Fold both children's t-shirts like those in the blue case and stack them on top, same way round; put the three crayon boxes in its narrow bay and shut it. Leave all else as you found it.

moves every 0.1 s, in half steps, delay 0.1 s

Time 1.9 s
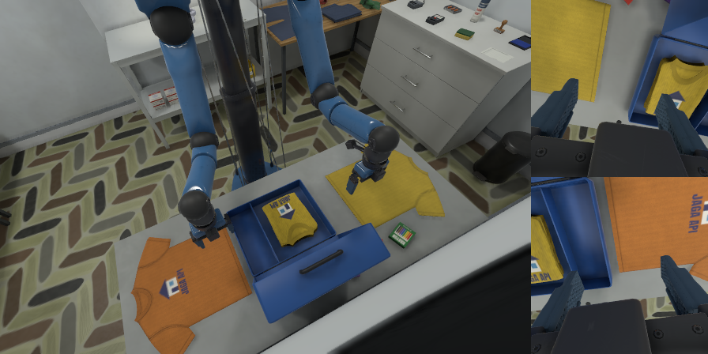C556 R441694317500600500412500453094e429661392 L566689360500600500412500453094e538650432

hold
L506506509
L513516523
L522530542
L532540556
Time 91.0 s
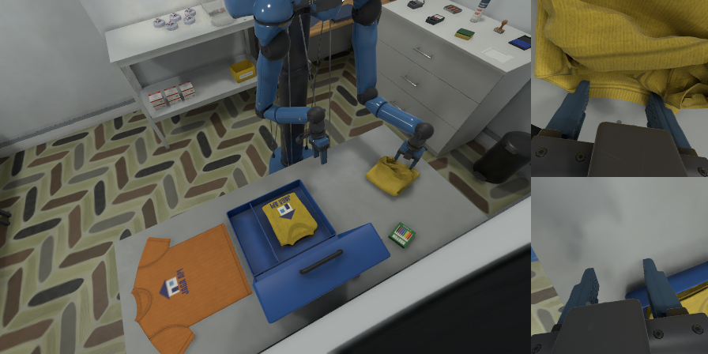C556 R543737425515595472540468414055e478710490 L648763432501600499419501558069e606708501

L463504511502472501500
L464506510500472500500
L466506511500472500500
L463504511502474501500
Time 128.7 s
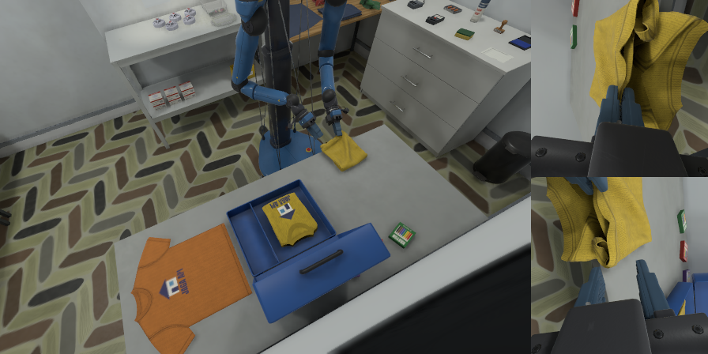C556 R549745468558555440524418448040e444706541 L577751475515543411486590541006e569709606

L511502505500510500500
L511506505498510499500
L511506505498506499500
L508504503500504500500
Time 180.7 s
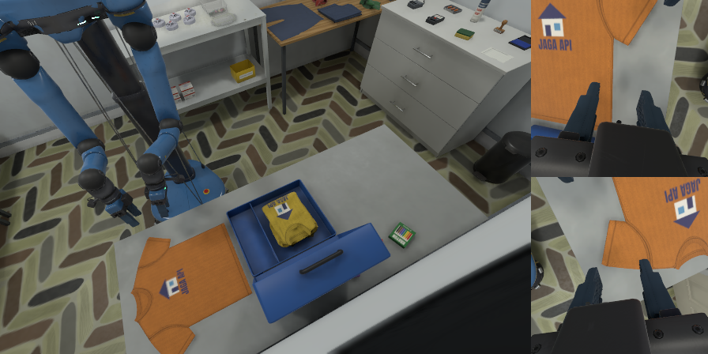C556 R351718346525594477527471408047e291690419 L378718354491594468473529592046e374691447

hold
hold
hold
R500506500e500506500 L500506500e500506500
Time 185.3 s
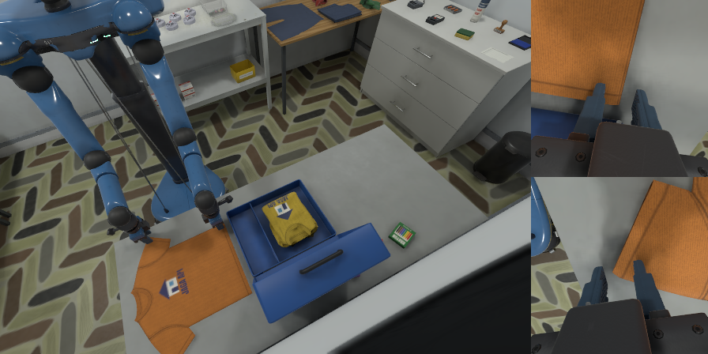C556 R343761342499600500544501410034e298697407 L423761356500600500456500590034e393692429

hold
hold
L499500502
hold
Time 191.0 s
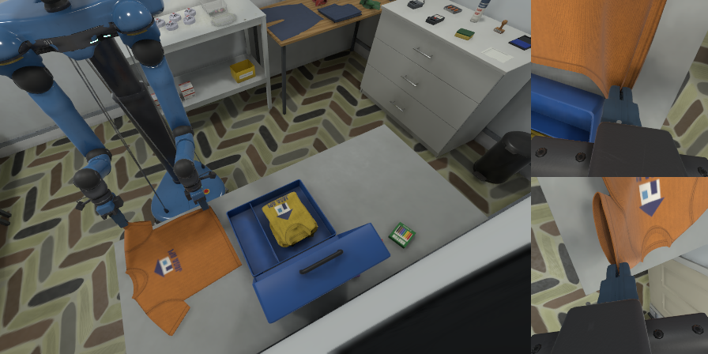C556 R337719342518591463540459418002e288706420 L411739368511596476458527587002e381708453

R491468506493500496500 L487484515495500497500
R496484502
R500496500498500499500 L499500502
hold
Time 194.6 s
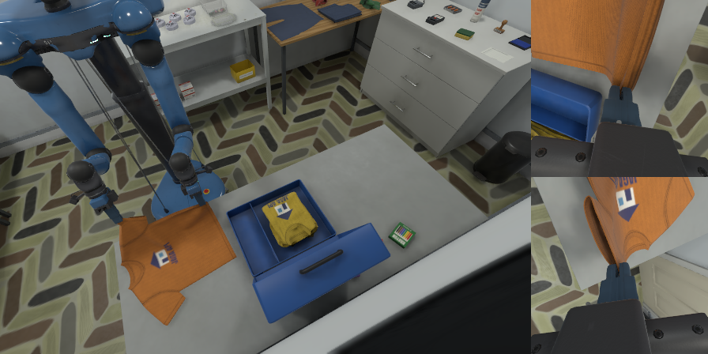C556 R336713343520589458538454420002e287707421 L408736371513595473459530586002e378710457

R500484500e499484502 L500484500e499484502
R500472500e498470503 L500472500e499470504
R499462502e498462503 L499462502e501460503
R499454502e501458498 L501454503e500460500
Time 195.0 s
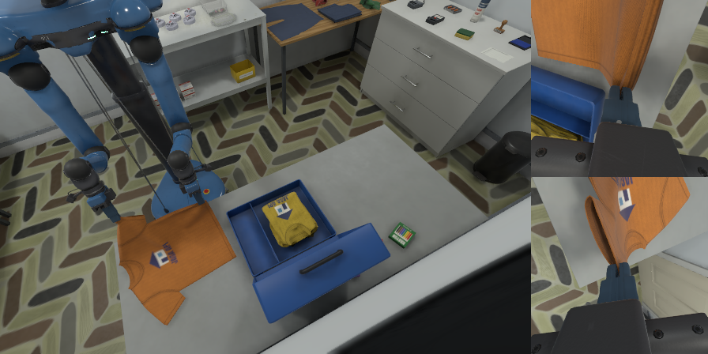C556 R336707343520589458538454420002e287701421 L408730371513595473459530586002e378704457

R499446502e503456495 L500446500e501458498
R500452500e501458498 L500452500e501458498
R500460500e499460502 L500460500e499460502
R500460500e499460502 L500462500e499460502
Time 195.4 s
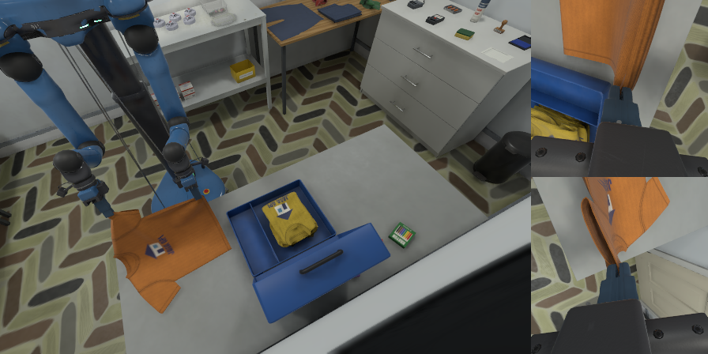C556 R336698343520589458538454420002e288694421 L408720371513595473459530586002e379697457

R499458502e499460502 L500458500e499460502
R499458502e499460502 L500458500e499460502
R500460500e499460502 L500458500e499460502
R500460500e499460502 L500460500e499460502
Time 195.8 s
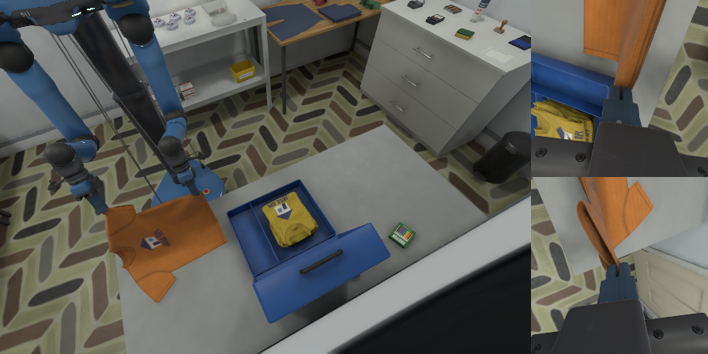C556 R336689343520589458538454420002e288685421 L408711371513595473459530586002e379688457

R500458500e500460500 L500458500e499460502
R500458500e500460500 L499458502e499460502
R500460500e499460502 L499460502e501460503
R501460503e499460502 L500460500e501460503
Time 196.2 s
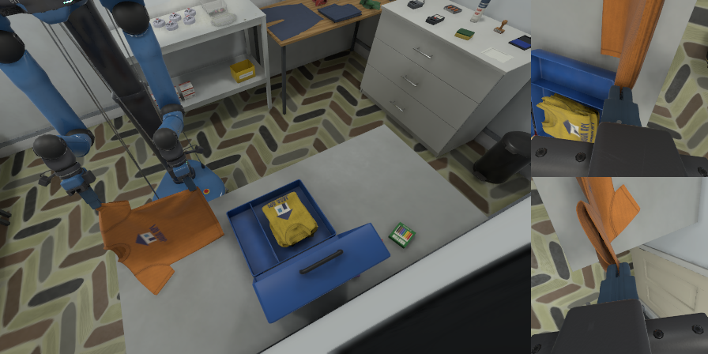C556 R336680343520589458538454420002e288676421 L408702371513595473459530586002e379679457

R501462503e498460503 L500462500e501460503
R500468500e497462505 L500468500e498460506
R500480500e497472505 L500480500e498472506
hold
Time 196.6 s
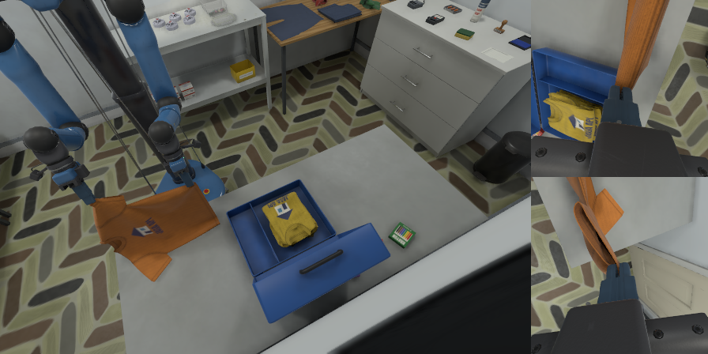C556 R336672343520589458538454420002e287667421 L408695371513595473459530586002e378670457

hold
L500498500
hold
hold
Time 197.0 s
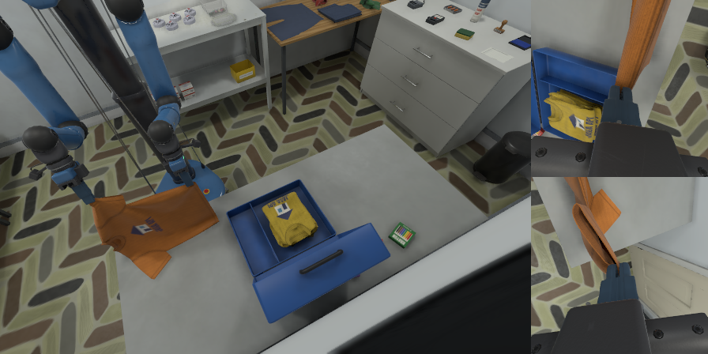C556 R336672343520589458538454420002e287666422 L408695371513595473459530586002e378669457

hold
hold
hold
R494496508498500499500 L495498511498500499500
R490494518 L490496522496500499500
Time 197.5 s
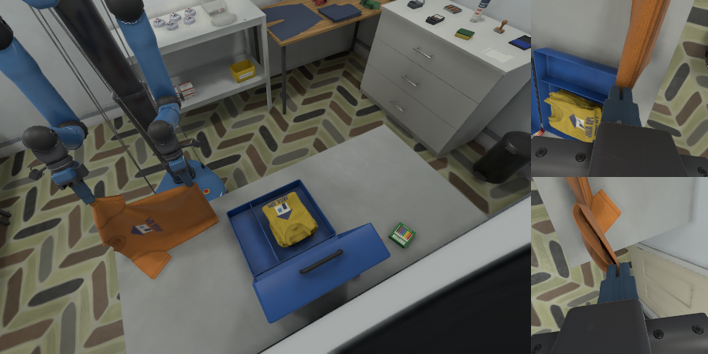C556 R336672343520589458538454420002e287666422 L408694371513595473459530586002e378669457

R484494528496500499500 L483494532492500497500
R480494537496500499500 L476492542492500497500
R477492540496500499500 L474492545492500497500
R477490540497500498500 L474492545493500496500
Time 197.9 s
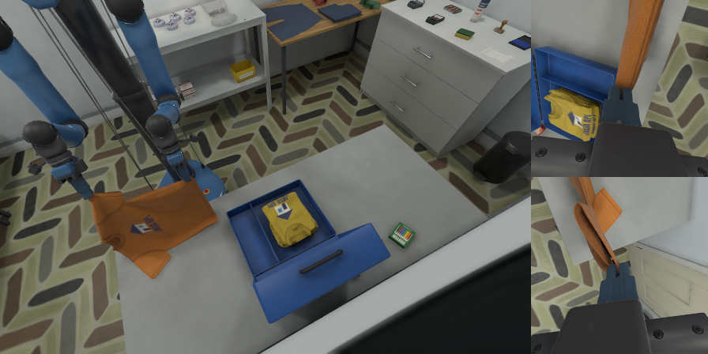C556 R332671349521587456538451421002e283669428 L404693378515593468459536584002e374672469

R479492539497500498500 L475494544493500496500
R478494536496500499500 L476494542492500497500
R479494534496500499500 L478494543492500497500
R481494535497498498500 L478496543492500497500
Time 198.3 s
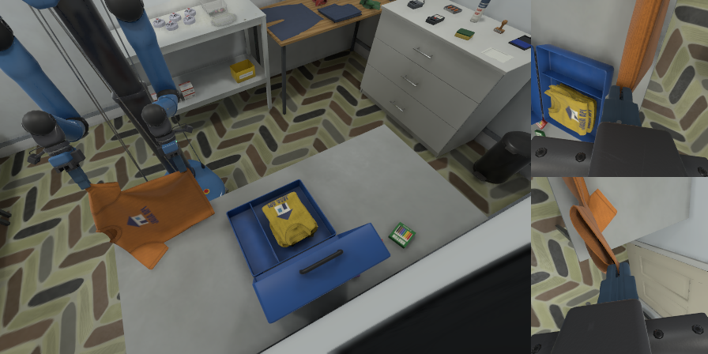C556 R328669357522586453537448423002e279671434 L399692387517591463460541582002e371673478

R484496535497498498500 L479498539494500498500
R483498532497500498500 L481498535495500497500
R485500529497500498500 L484500535
R486502527496500499500 L485502533497500498500
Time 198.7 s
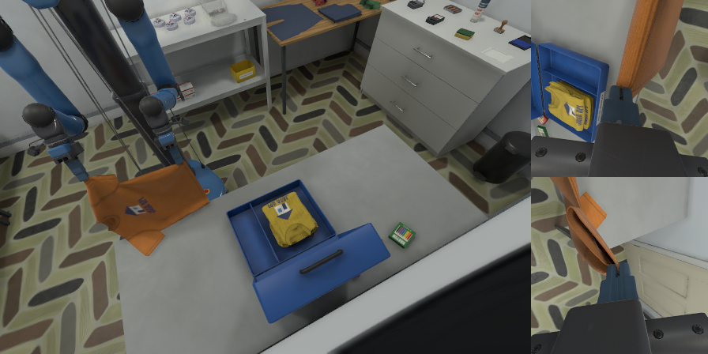C556 R324669364524584451537446425002e275672441 L394691395520589459461546580002e369673491

R486502527496500499500 L483502532496500499500
R485502526497500498500 L485502533496500499500
R484500528497500498500 L485502533497500498500
R486500527497500498500 L486500532497500498500
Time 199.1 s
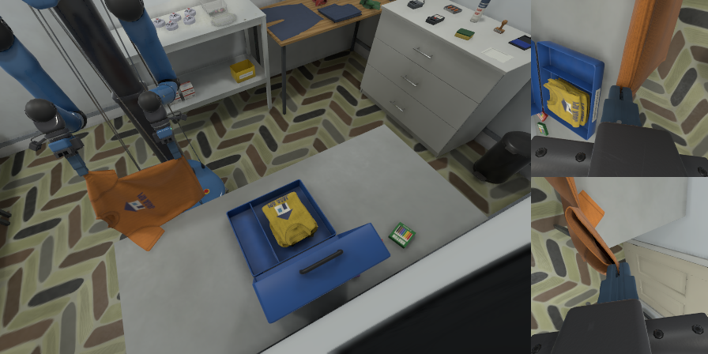C556 R320669371525582449536443426002e268673450 L390692404521587456462549579002e367671504

R490500522497500498500 L488500525
R492500516 L490500518498500499500
L496500509
R500500500
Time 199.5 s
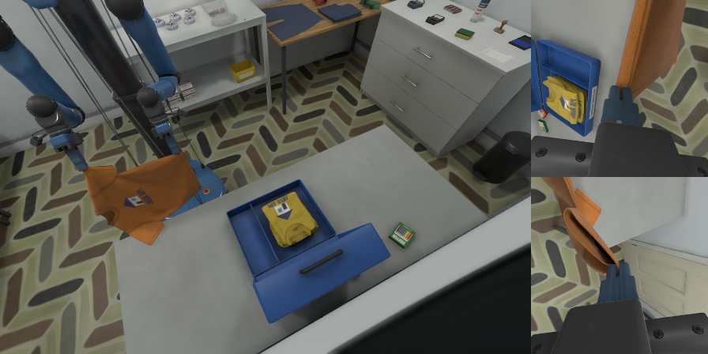C556 R318669375526581447536441427002e265673454 L388692408522586455462550578002e367670509

hold
hold
hold
B502501500
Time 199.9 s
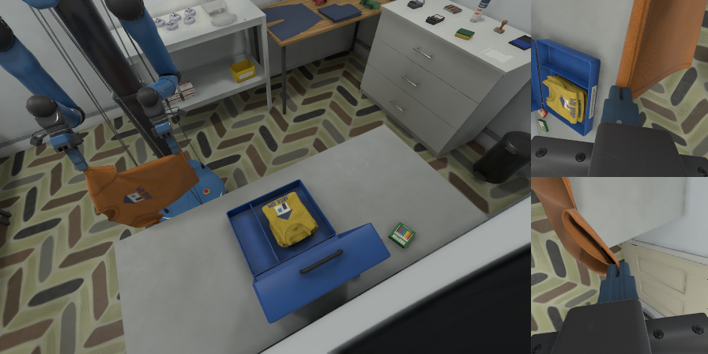C556 R318669375526581447536441427002e265673455 L388692409522586455462550578002e367669510

B508502500
B515503500
B521504500
L503504492 B526505500
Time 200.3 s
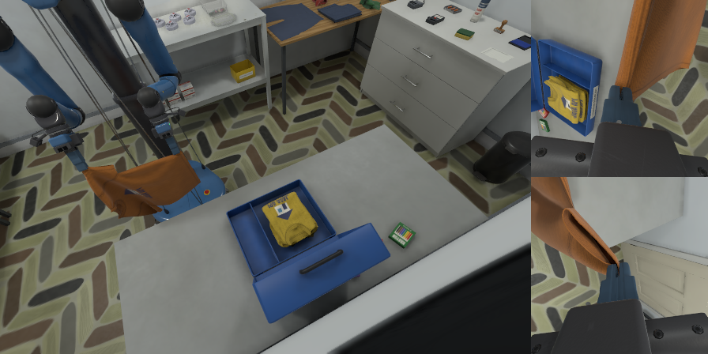C556 R319669373526581447535441428002e266673452 L389692407522586454462551578002e369669507

B531506500
B535506500
B537507501
B538507501
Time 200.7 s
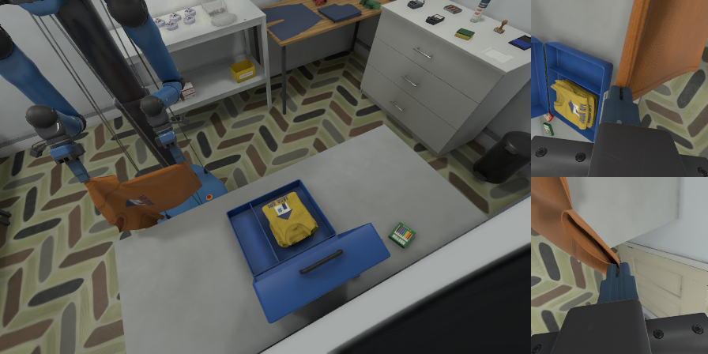C556 R326669360526581447536441427002e273673440 L396692394522586455462550578002e375669495

B538507500
B538507500
B536507500
B533506500
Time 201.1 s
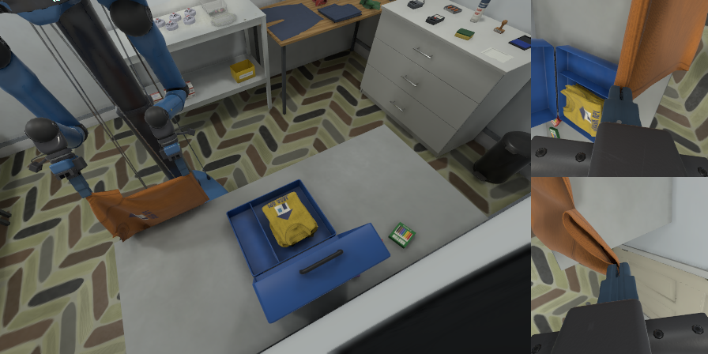C556 R334669345526581447536441427002e281673425 L404692379522586455462550578002e384669480

B528505500
B523504500
B516503500
B510502500
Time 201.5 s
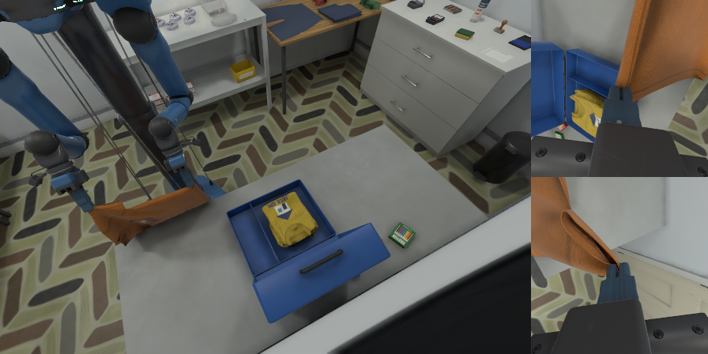C556 R341670333526581448536442427002e287673413 L411693367522587455462550578002e390669468

hold
R497498505497500501500
R498498503
hold
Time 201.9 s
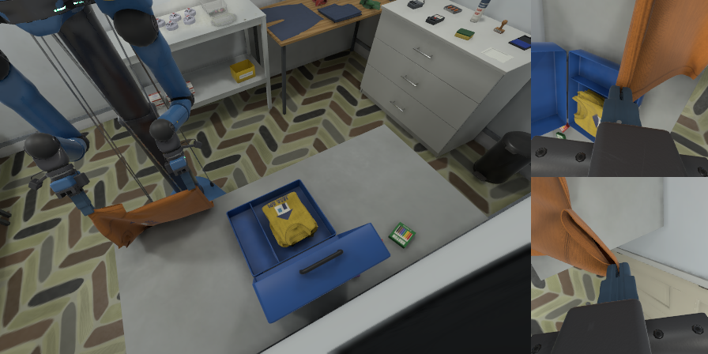C556 R342670331526581447536441428002e288673411 L412692365522587455462550578002e391669466

hold
hold
hold
R505502489 L505502489
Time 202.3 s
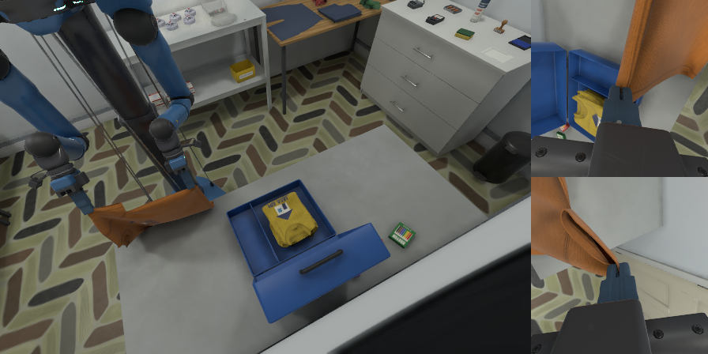C556 R342669331526581447536441428002e288673411 L412692365522586455462550578002e391669466

R513504477 L511504476
R520508463502500501500 L520508463502500501500
R525514452503500502500 L525512452
R527514446504500501500 L527514446
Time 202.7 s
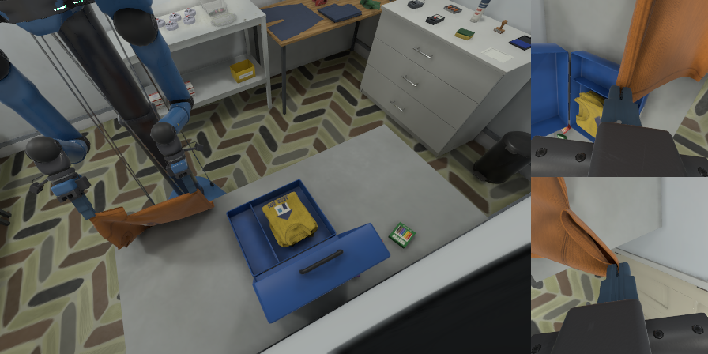C556 R344671327525581447536441427002e292673407 L414693360522587455462550578002e391671460

R527514446 L527514446
R526512448502500501500 L526514448502500501500
R526512450502500501500 L525512449
R526512450502502501500 L525510449
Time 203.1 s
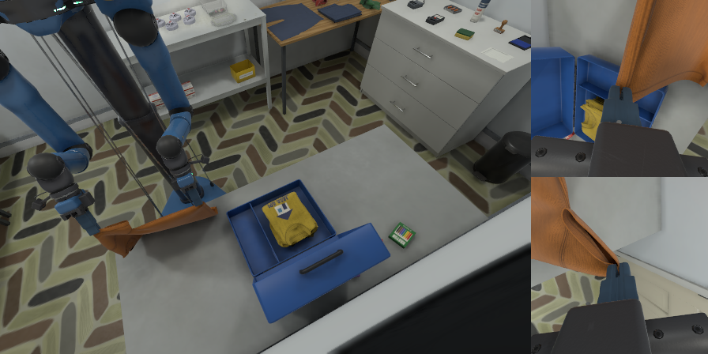C556 R351674315524583450537444426002e298672397 L420697348521588456462548579002e392673448

R525512449503502499500 L525512449501500498500
R526512448503500499500 L526512450503500499500
R525512449502500501500 L526512450502500501500
R520510460502500501500 L521510459
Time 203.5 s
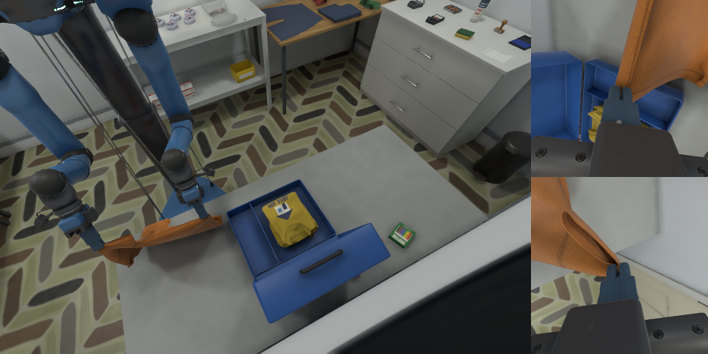C556 R357677303524584451537446424002e304670388 L426699337521588457462547579002e395673436

R515506471502500501500 L513506470500500500500
R508500488 L506502487
hold
hold
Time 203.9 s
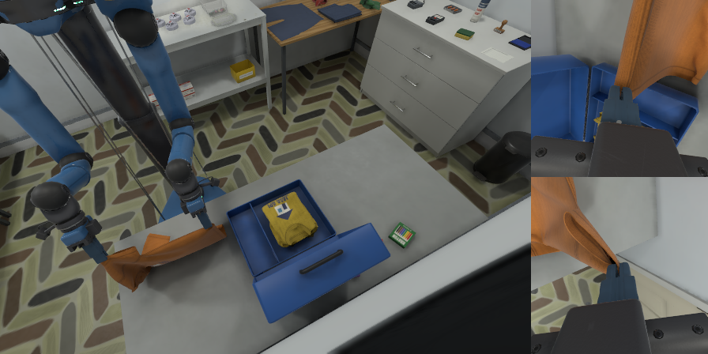C556 R360679296523585453537447423002e308668382 L430701330520588458461547580002e397672429

R499498502
hold
hold
hold
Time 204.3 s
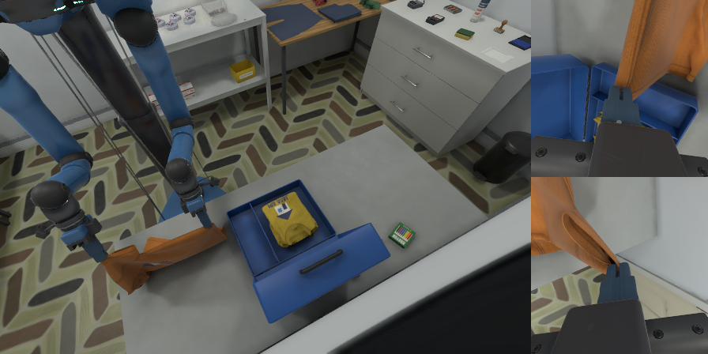C556 R360679297523585452537447424002e308668383 L430701330520588458461547579002e397672429

R500500500
hold
hold
hold
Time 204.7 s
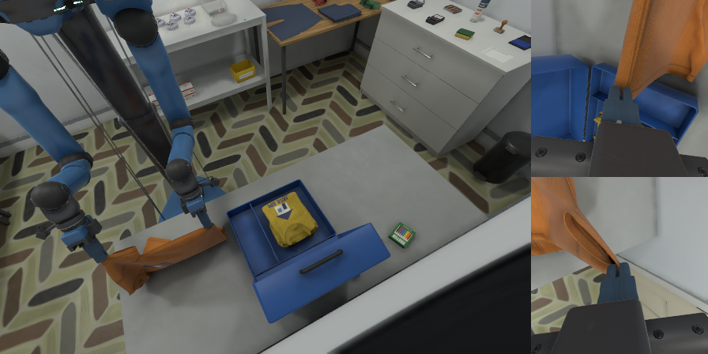C556 R360679297523585452537447424002e308668383 L430701330520588458461547580002e397672429

hold
hold
hold
hold
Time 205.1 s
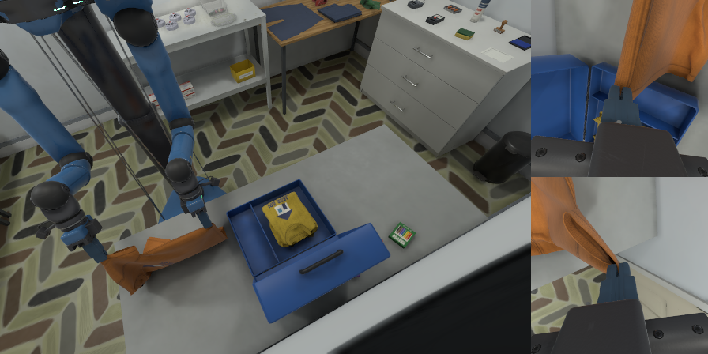C556 R360679297523585452537447424002e308668383 L430701330520588458461547580002e397672429

hold
hold
hold
hold
hold
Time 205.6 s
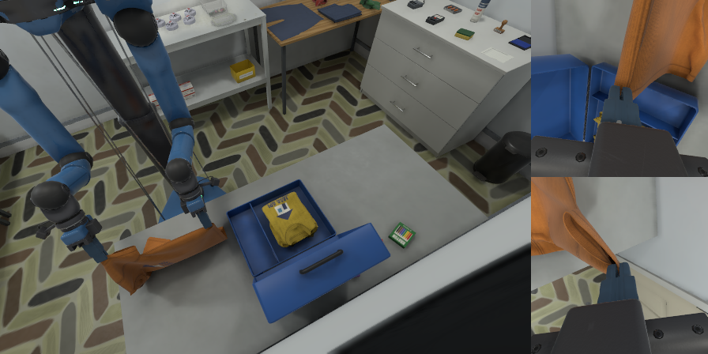C556 R360679297523585452537447424002e308668383 L430701330520588458461547580002e397672429

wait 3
R504508493 L503508492
R508518484 L507518483
R514526473500502500500 L514528473498502499500
R517534464 L518534466
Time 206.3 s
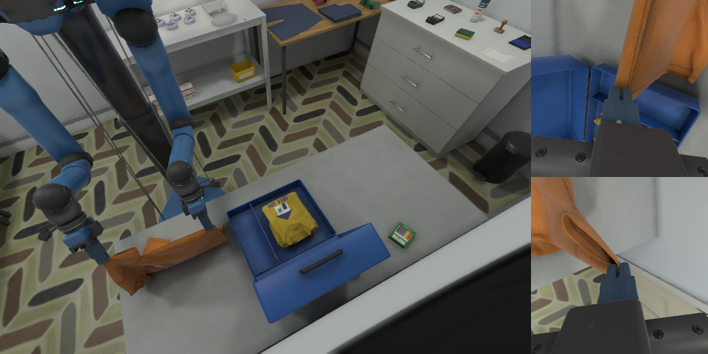C556 R361681295523585452537447424002e308668382 L430703329520588458461547580002e397672428

R519538462502502501500 L519536462498502499500
R519538462 L519538462498502499500
R519536465500502500500 L517538464497502501500
R519536465501502498500 L516536465497502501500
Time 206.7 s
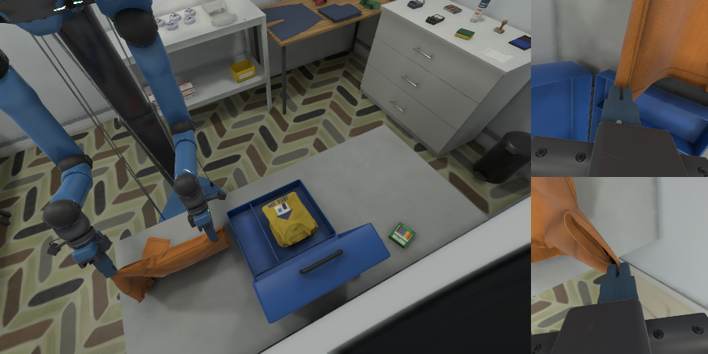C556 R365689287521586453536449422002e311666377 L435712321520588457463548580002e399671422

R518536466 L518536466498502499500
R517536464500502500500 L519536465498502499500
R517536464 L517536464498502499500
R517536464502502501500 L517536464498502499500
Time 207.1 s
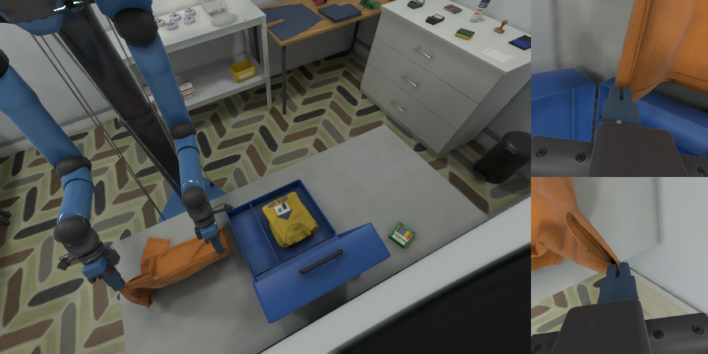C556 R370697279521586454535449421002e314663372 L439720313520587455464549580002e402669415

R515528471 L515530471498502499500
R511518481500502500500 L511520481498502499500
R506510492 L504508491
hold
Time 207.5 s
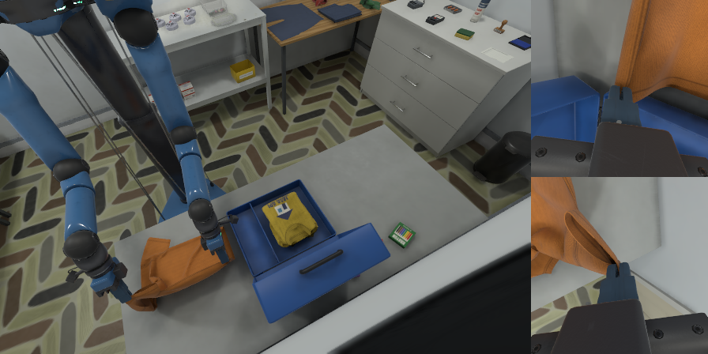C556 R373704272520587454534450420002e318659366 L442727306519587454466550580002e405666408

hold
hold
hold
hold
